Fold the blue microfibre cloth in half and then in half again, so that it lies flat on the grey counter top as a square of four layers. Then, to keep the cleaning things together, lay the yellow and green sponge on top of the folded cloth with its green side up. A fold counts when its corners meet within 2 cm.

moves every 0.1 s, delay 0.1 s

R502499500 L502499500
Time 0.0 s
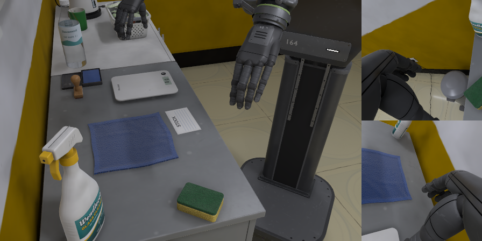C537 R466595492500600500450500413081t513490603i518589604m503590605r489590602l476588586e518543574 L529581384500600500549500587081t513510603i518411604m503410605r489410602l476412586e617533409

R503505497500497500500t500506501i500494501m500494500r500494500l500496502
R506514492500493500500t500511501i500489501m500488500r500488500l500491504
R508524487500488500500t500511501i500487501m500488500r500488500
R510532483500485500500t500512500i500489500m500488500r500489500
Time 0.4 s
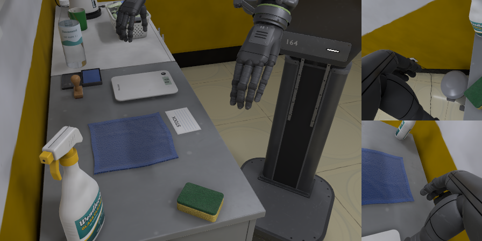C537 R467598491500600500454500411071t513497605i518580606m503581605r489581602l476582589e517544574 L529581384500600500549500587081t513510603i518411604m503410605r489410602l476412586e617534408

R512536480499482500500t500511500i500489500m500488500r500488500l501493502
R513538478499481500500t500512500i500489500m500488500r500488500l501489502
R514539478499480501500t500512500i500489500m500488500r500488500l500490502
R513539478499480501500t500504500i500499500m500499500r500495500l500492501
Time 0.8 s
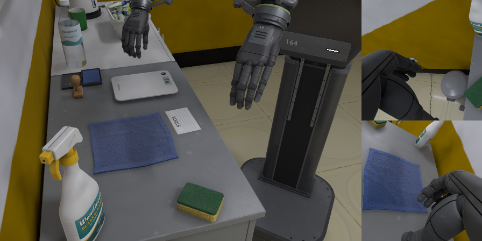C537 R470610484500600500472500404044t513511605i518567606m503567605r490567602l477571591e511550571 L529581384500600500549500587081t513510603i518411604m503410605r489410602l476412586e617534409

R513539478499480500500t500508499i500497499m500499499r500496500l500493500
R513539478499481500500t500501500i500497500m500497500r500498500l500496500
R513539478500481500500t500499500i500499500m500499500l500497500
R513539478500481501500t500503500i500497500m500498500
